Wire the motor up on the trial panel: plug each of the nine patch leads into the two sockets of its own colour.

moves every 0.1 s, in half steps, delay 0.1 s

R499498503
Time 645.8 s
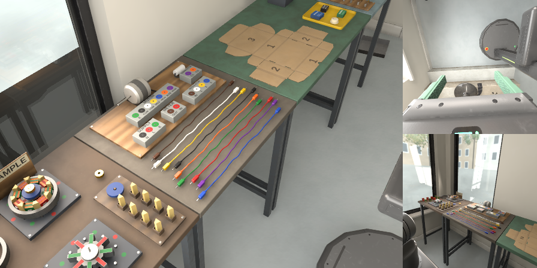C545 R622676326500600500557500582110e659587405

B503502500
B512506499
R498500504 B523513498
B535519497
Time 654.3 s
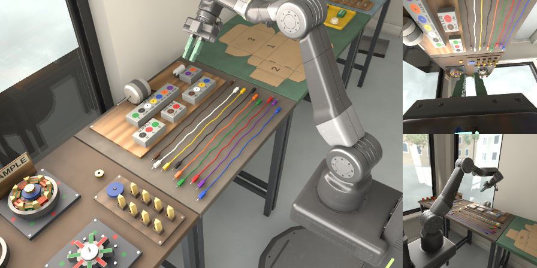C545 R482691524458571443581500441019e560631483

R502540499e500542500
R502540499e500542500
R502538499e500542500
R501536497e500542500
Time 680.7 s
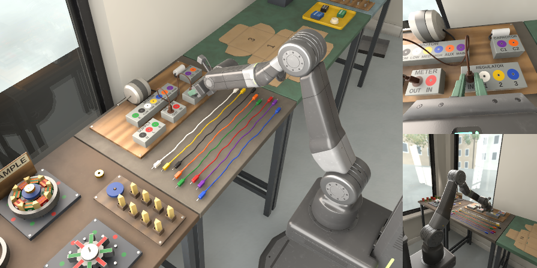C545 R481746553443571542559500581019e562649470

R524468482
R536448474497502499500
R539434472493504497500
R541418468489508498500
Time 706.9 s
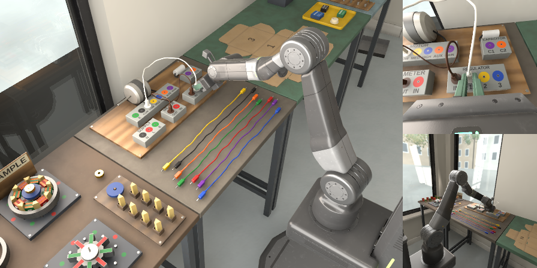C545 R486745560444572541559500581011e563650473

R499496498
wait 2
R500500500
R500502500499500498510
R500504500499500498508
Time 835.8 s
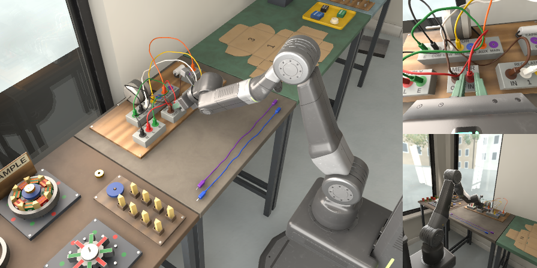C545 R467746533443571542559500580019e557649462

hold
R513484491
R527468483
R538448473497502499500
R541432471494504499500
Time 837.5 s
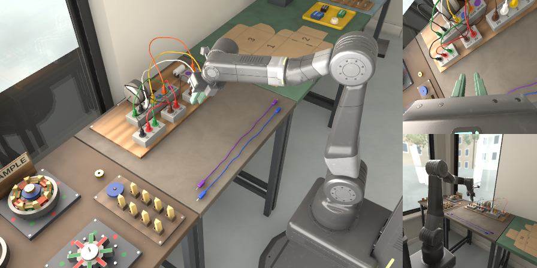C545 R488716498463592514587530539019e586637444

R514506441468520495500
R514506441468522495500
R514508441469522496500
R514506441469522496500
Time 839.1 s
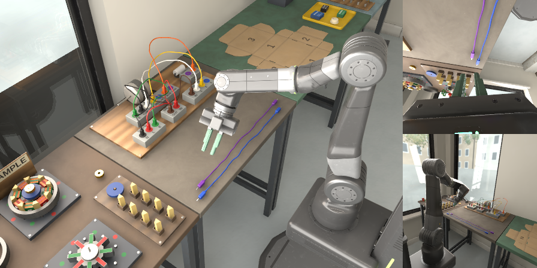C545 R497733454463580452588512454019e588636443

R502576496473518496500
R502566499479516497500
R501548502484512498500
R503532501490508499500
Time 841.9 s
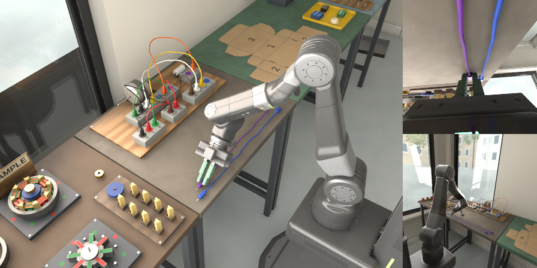C545 R491756447459571443582500442011e568642450

R494440528516488502500
R490424535518486502500
R489412543522484505500
R487408546524482504500
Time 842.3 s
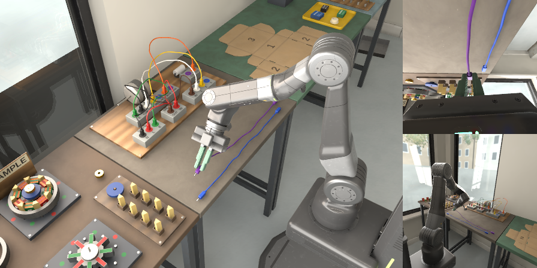C545 R489741454463578449587509451011e576639447

R486406552527482504500
R485412557528480506500
R485426565529480505500
R483442570529478505500
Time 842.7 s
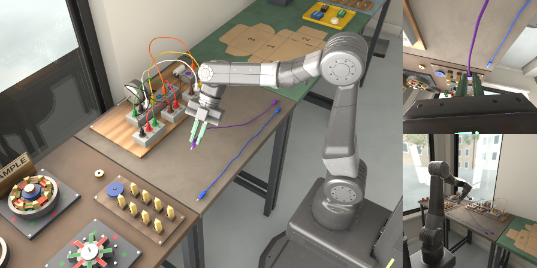C545 R486723467467586461592520468011e580638446

R483462577529478505500
R484476582532478505500
R484484582532478505500
R486486581532480505500
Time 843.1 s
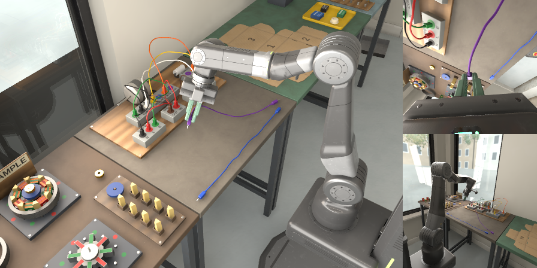C545 R482716484469592476595529489011e576639449

R486488581529480505500
R486486581529478505500
R486486581532478505500
R487486580532478505500
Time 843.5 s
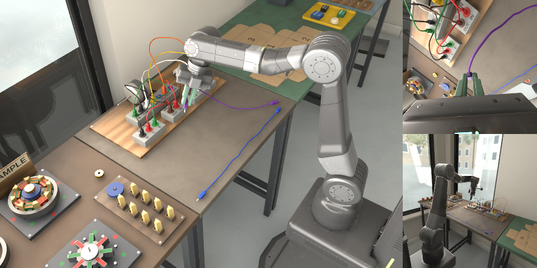C545 R478714502469595491594532511011e571641453

R488486577532478505500
R486486578532480505500
R486486578532480505500
R488488577532478505500
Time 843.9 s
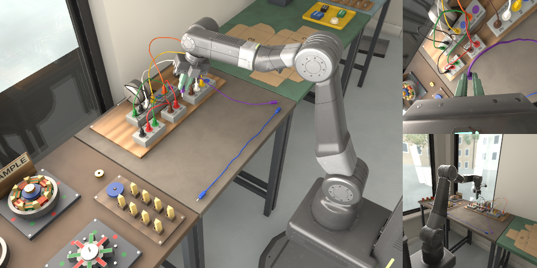C545 R475711518465593508589530533011e567643456

R489486579530478507500
R489486579530478507500
R488488577532478505500
R490488576532480505500
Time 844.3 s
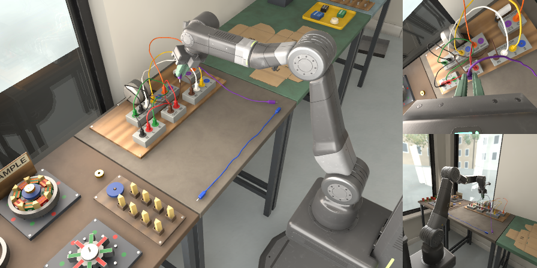C545 R472709536459588522581523554011e565645461

R488490574532480505500
R488494574532478505500
R485516569529478505500
R484544560528480506500
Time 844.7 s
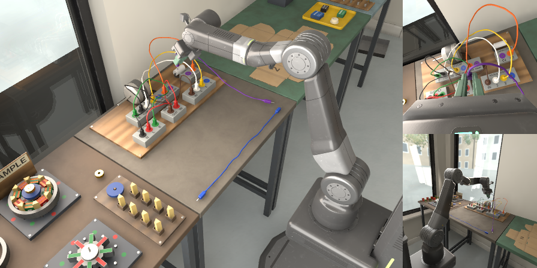C545 R469709552452580534570512570011e562648466

R481568541524484504500
R484580523518488502500
R484586513514492503500
R485584510511494502500
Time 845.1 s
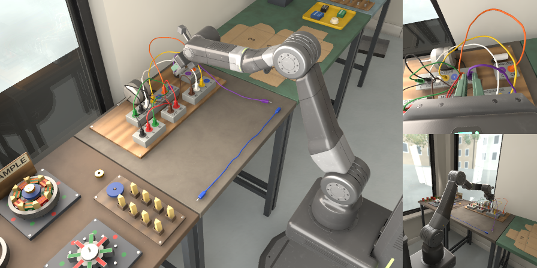C545 R465725558446574540562503578011e557652471

R482574512508494502500
R478560514507494503500
R478540514
R482520512
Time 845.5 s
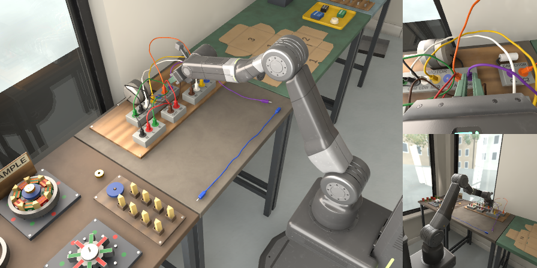C545 R461739561444571542559500580011e551657475

R490504507
hold
hold
hold
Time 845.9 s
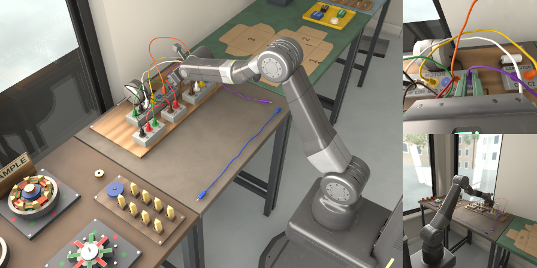C545 R459740562443571542559500580011e549658476

hold
hold
R502500499
R501504497
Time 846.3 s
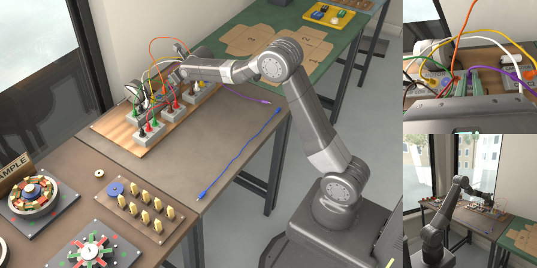C545 R459740562443571542559500580011e549658476

R501512497
R502518499
R502514499
R502508499
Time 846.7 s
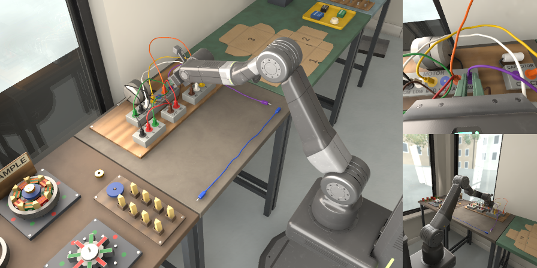C545 R459743562443571542559500580011e548659477

hold
hold
R502512499
R502524499
R502530499
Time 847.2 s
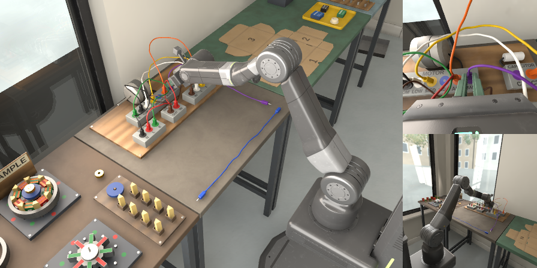C545 R459743562443571542559500580011e548659477

R502532499
R502528499
R502526499
R502516499
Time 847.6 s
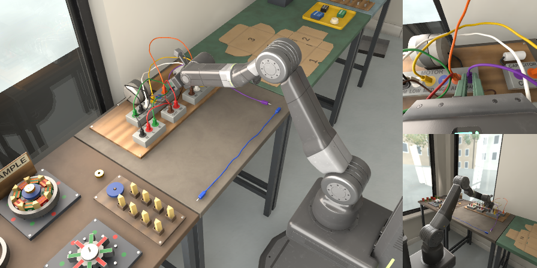C545 R459744562442569543559500581011e548660477

R502506499
R502500499
R502498499
hold
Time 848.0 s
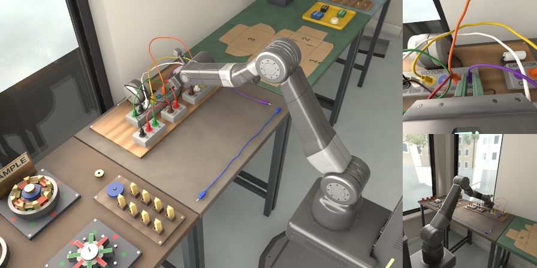C545 R459744562443571542559500580011e548660477

R502496499
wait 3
R502500499
R502504499500500500510
R502504499500500500508
hold
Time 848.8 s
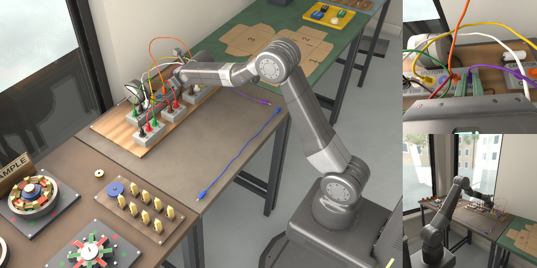C545 R459744562443571542559500580011e548660477

hold
hold
hold
hold
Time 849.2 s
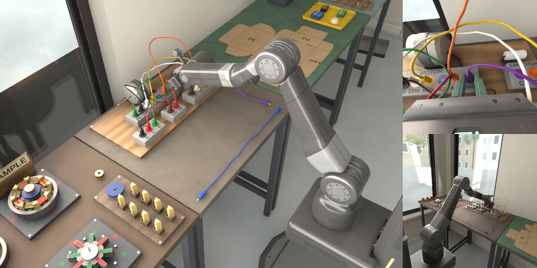C545 R459745562444571542559500580019e548660477

hold
R513484491
R524468482
R536448474499500498500
R540434469498500497500
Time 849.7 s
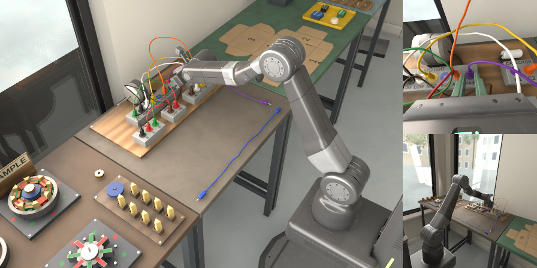C545 R463739559444572541559500580019e552655474

R541416468495500492500
R543408470492498488500
R554410472489498483500
R566422476486498478500
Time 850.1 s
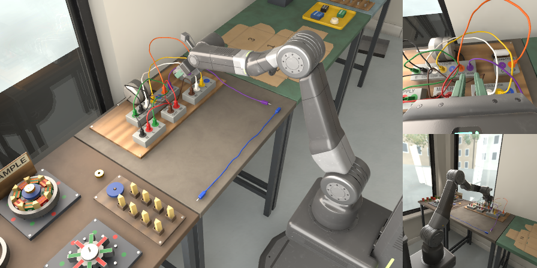C545 R473721553450578537559499581019e563647467

R578450485483498473500
R588480493480498470500
R594498499479498468500
R595508503478498466500
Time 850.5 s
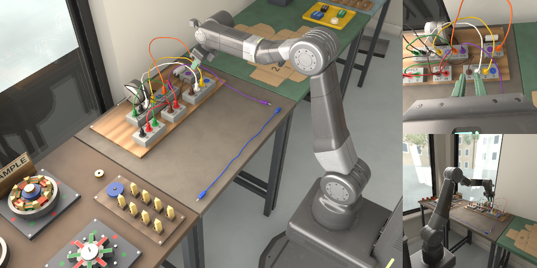C545 R491715551467591525557498582019e569645466

R595512503478498466500
R595514503479496468500
R595512503479496468500
R595514503478498466500
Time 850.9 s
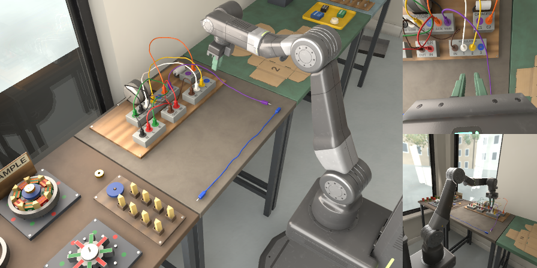C545 R511717552489599510555498584019e570646470

R593514504478498466500
R593514504479498468500
R592518502479498468500
R587524501478496466500
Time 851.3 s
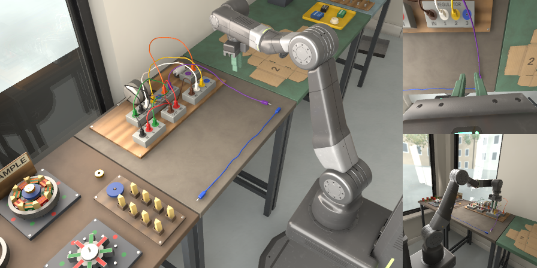C545 R531720553512599494553498585019e570648477

R573540503478496466500
R562558503481498467500
R543576501482498469500
R525584498483498473500
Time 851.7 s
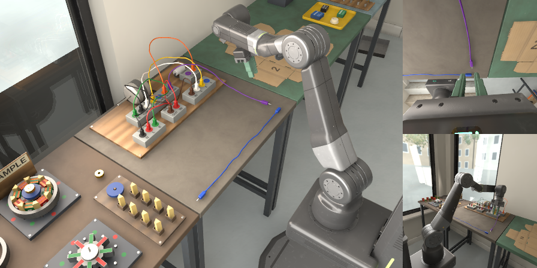C545 R544732553535592481551499586019e565655486

R511582498486498478500
R503570498489498483500
R501552497492498488500
R501534497496500493500
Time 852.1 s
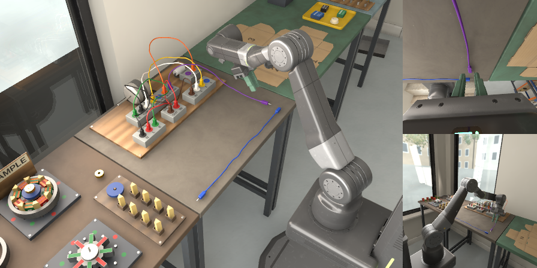C545 R545747553547584473550500587019e558663494

R501514497500500496500
R502504499
hold
hold
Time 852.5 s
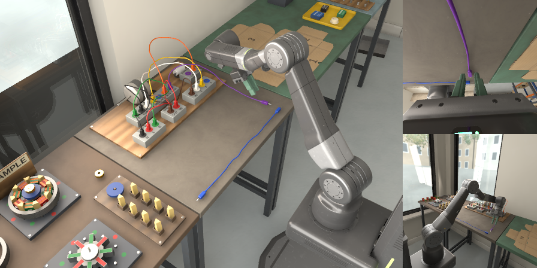C545 R545749553549583473550499587019e557665495

R507502493497498495500
R516506487492498488500
R521512484489498483500
R525514484488496482500
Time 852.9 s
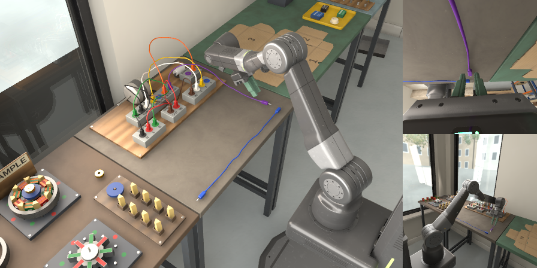C545 R548751552555578469548500587019e555666496

R525520484490496485500
R524522485495498489500
R522522486
R517518489499500498500
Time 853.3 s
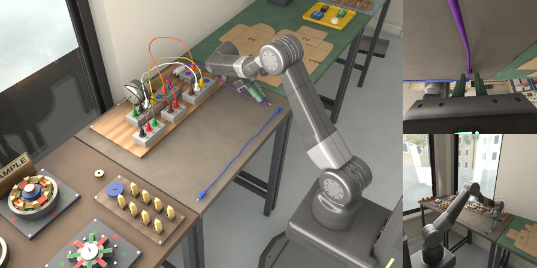C545 R553756549562571467547500588019e554668497

R510510493
hold
hold
R499498498500500500481
hold
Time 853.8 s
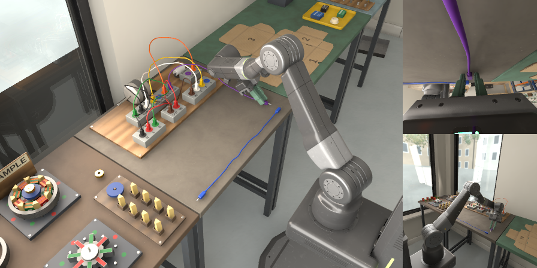C545 R554757548562571467547500588019e554668498

hold
hold
hold
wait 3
R496482500503500505500
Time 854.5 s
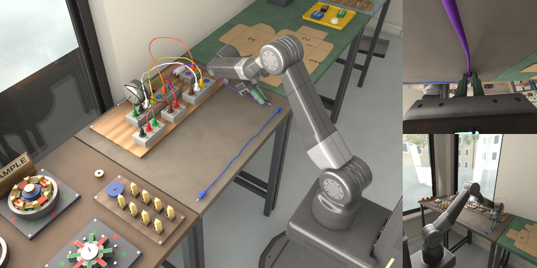C545 R554757548562571467547501588011e554668498

R489460505505500508500
R481436508508500512500
R476420511510502515500
R471406514512502518500
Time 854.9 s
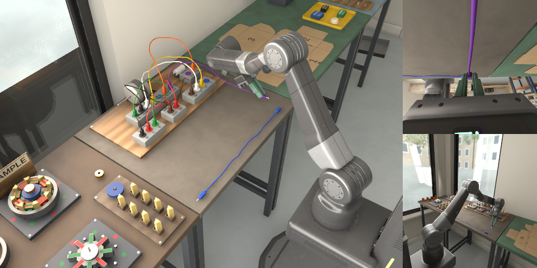C545 R550745550556577470547500588011e558663493

R469400515513502520500
R461402518515502524500
R454406520517502527500
R444422524520502530500
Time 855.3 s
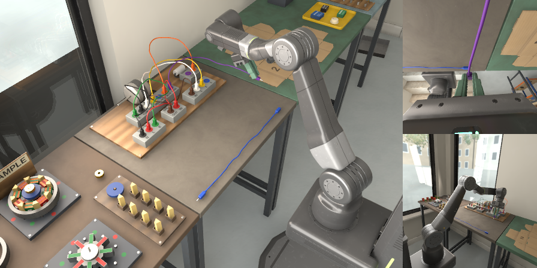C545 R542725554541589479549498587011e562657487

R441442526519504533500
R437460529519504533500
R436472530521502532500
R435480528521502532500
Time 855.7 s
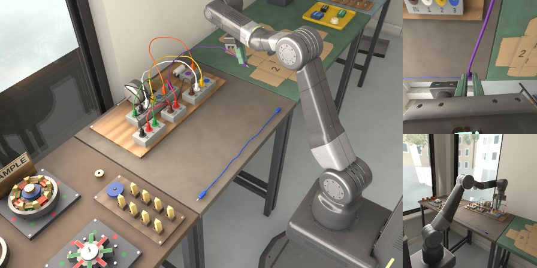C545 R528715561519598492551498586011e563655485

R435482528522504534500
R436482530522504534500
R436482527522502534500
R436482527522502534500
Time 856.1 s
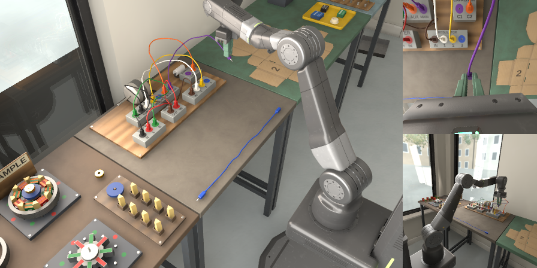C545 R514711567494600507554497584011e564654483

R436482527522502534500
R436484527519502533500
R436486527519504533500
R438488526522504534500
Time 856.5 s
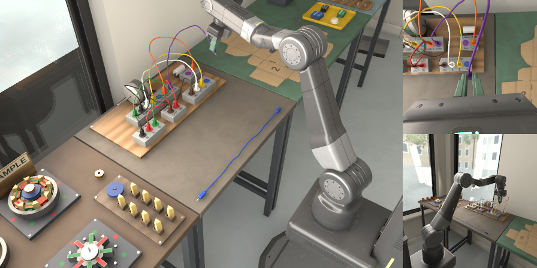C545 R500708574471593521556498583011e565652481

R438492526522502534500
R440512525521502532500
R445542526520502530500
R459568522515502524500
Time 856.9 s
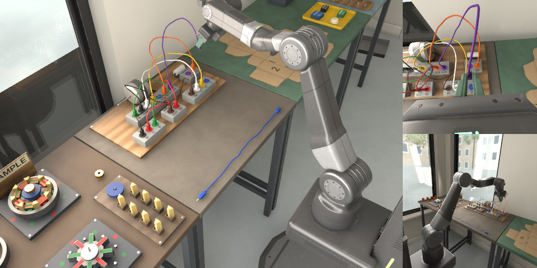C545 R487711579451580535558499582011e564652480

R474582515511502517500
R483590511508502512500
R487588509505502508500
R483576511504500507500
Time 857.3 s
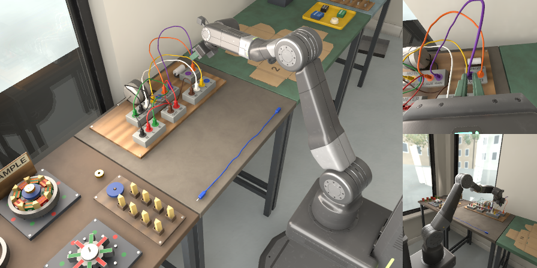C545 R482729583444573541559500581011e561656484

R478562514503500505500
R478540514
R482520512
R490506507
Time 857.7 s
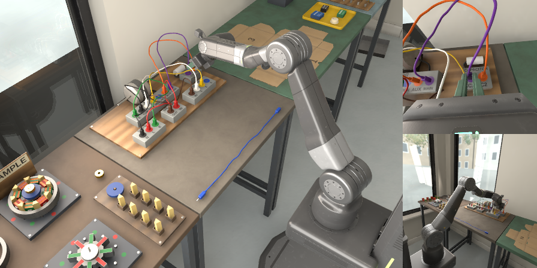C545 R478739586443571541559500581011e556661489

hold
hold
hold
R502500499
R500504500
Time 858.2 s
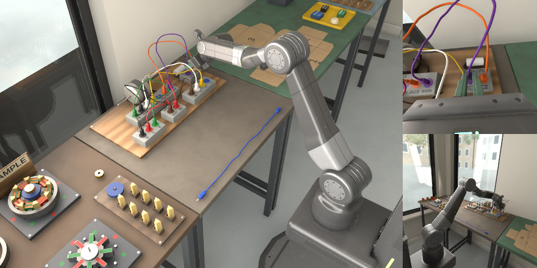C545 R477740586443571541559500581011e556661489

R500512500
R501518497503500501500
R502514496
hold
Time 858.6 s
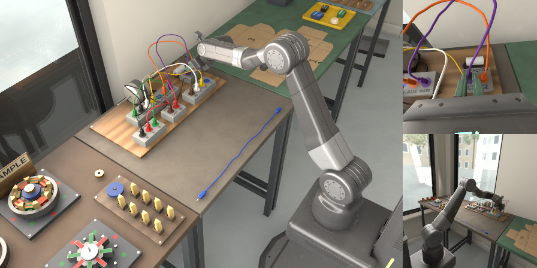C545 R477742586442570543559500581011e555662489

hold
hold
R500512500
R500522500
R502530499
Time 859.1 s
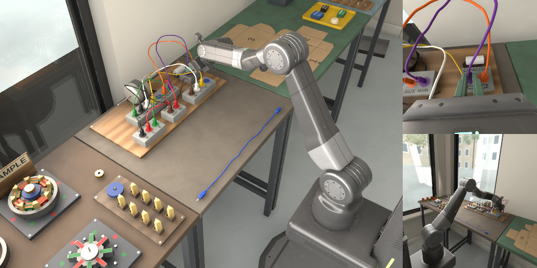C545 R477743586442569543559499581011e555662490

R500534500
R501528497
R501526497
R499516498
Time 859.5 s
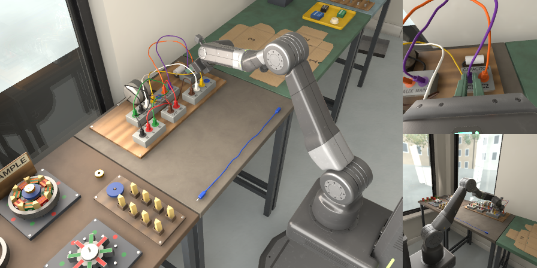C545 R477744586441568544559499581011e555662490

R499504498
R501500497
R501498497
R501496497
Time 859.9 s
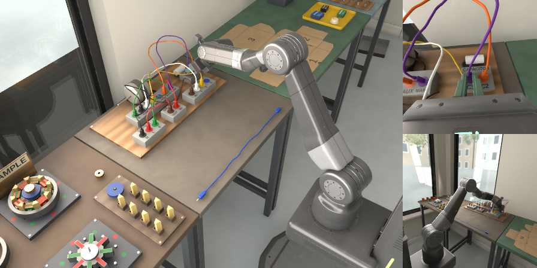C545 R477744587442570543559500581011e555662490

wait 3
R501500497
R501502497500500500510
R501502497500500500508
hold
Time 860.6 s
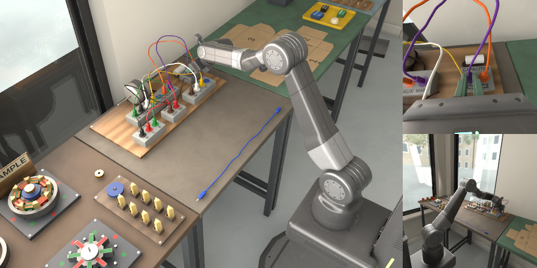C545 R477744587443570543559499581012e555662490

hold
R502500499
hold
hold
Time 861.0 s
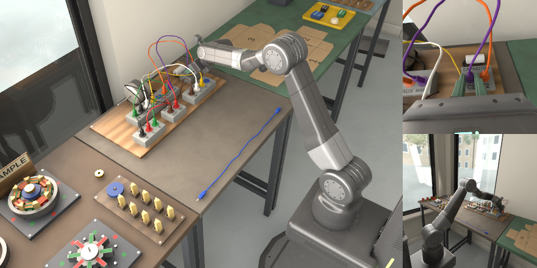C545 R477745586443570542559500581019e555663490

hold
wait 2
R512484490
R524466482
R536444472496502500500
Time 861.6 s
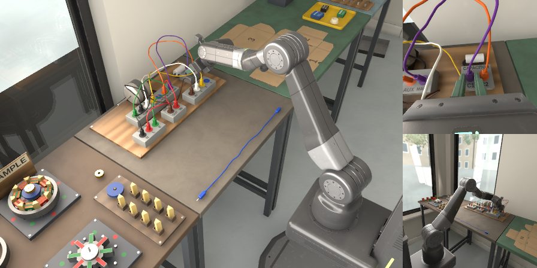C545 R479742585443570542559500581019e557660488

R541430468492506498500
R543414467486510497500
R540408467483512496500
R539410453479516497500
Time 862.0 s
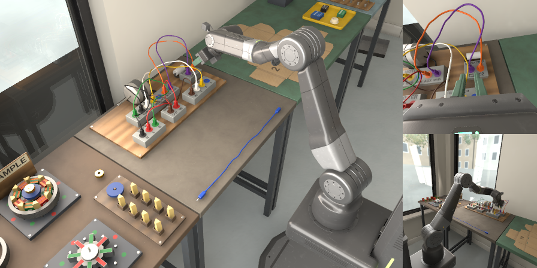C545 R488725578446575539564506576019e566651479

R534422435473518496500
R524450413471520495500
R515478398471522495500
R507496389469522496500
